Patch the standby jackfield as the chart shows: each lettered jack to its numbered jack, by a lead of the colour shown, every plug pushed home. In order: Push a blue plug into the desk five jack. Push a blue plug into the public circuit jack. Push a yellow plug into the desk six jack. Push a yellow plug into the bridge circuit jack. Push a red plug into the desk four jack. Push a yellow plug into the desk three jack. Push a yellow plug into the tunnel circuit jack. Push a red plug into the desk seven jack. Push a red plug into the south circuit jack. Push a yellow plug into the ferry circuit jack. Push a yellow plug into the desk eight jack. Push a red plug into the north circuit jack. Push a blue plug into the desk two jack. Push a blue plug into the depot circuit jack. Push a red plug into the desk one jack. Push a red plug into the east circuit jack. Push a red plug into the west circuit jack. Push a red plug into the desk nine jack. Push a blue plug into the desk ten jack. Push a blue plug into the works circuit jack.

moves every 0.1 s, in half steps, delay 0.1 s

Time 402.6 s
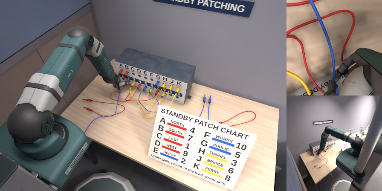C549 R456728469571552546431564534000t520535605i519553606m506543564e430599405

R503492506t497493501i498514502m500500508
R501494504t497490502i498515502
R500498503500500500500t496489502i498511501
R487488493500498500500t499496501i499503500m500500502
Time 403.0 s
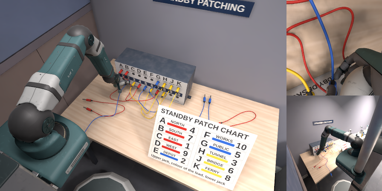C549 R457726470572552547431563535010t518530606i518566608m506543572e430598405

R472474486500496500500
R459464471500494500500i500498500
R453462457500494500500t500501499
R451470441503500506500
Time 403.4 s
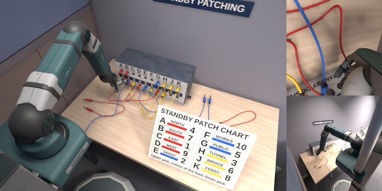C549 R451722467570552549430563533016t517525607i517569608m506543574e427592404

R450484431507506510500
R451500427513514515500
R451514427516520521500
R453520425516524524500
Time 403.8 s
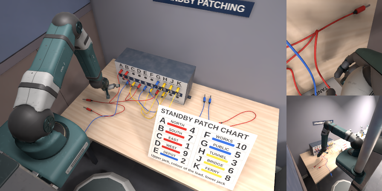C549 R440718453569554549428556540015t517526606i517568608m506543574e422584403

R453520425517524525500
R453520425519522527500
R453520425517520528500
R453522425516518530500
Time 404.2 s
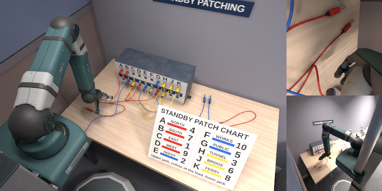C549 R430722437566561545427536558015t517526606i517568608m506543574e418589405

R453522425516518530500
R450520425516516530500
R451520427514514531500
R461518437513512527500
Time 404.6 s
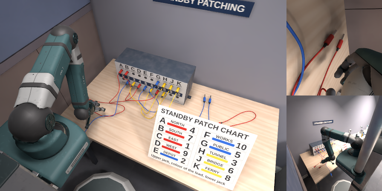C549 R419727421557569544431512571015t517526606i517568608m506543574e412600407

R470516451510508521500
R481510473506504511500
hold
hold
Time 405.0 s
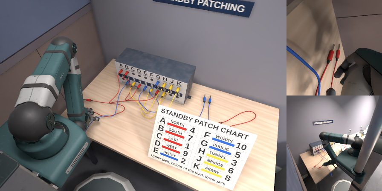C549 R412730410549574545435497576015t517526606i517568608m506543574e408611408

R500500500500500500500
R499502499t500499500
R489512492500496500500t500502499i500497499m500500499
R481526485500494500500t501500500i500499500m500501500
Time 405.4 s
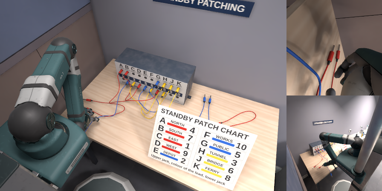C549 R412731410548575546434496575015t517526606i517568608m506543574e407612408

R483534486500494500500t501503499i501496499m500500499
R489534492500496500500t500499501i500500501m500500501
R494532497t500503499i500497499m500500499
R499528499t500500501i500501501m500500501
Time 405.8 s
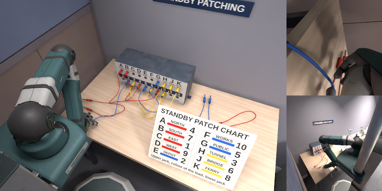C549 R408738408547574548432496573012t517527606i518566607m506543574e404619408

R499516499i500501500
hold
hold
hold
Rt500505500i500495500
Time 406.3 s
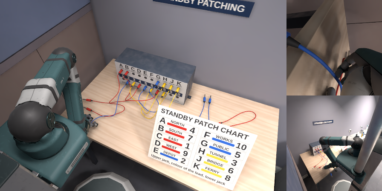C549 R408740408546575548432496573012t517528606i518566608m506543574e404623408

hold
hold
Ri500495500
Ri500495500
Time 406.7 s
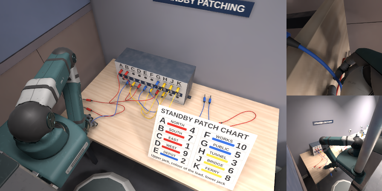C549 R408740407546575548432496573006t517532606i518562608m506543574e404623408

Rt500497500
Rt500496500i501495500
Ri501495500
Ri500495500
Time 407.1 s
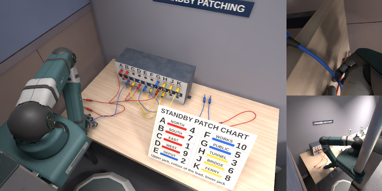C549 R408740407546575548432496573005t517530606i519557608m506543574e404623408

Rt501500500i500497500
Rt500504499i500498499m500500499
Rt501507498i501496497m500500497
Rt500508497i501495496
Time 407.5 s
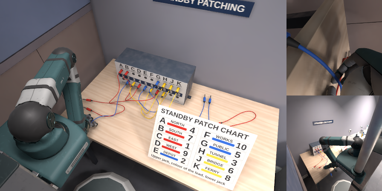C549 R408740407546575548432496573002t518531606i519553608m506543574e404623408

Rt501507498i501494497m500500497
Rt500503502i500500502m500500503
Rt500502502
Rt500503502
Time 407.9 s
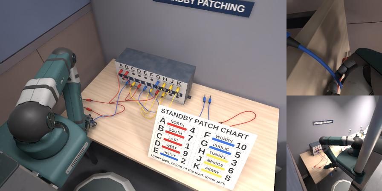C549 R408740407546575548432496573000t518537606i520550607m507543572e404623408

Rt500504500
Rt500505500
Rt500502499i500498499m500500499
Rt501504497i501496497m500500497
Rt501502498i501497498m500500498
Rt500498499i499503499
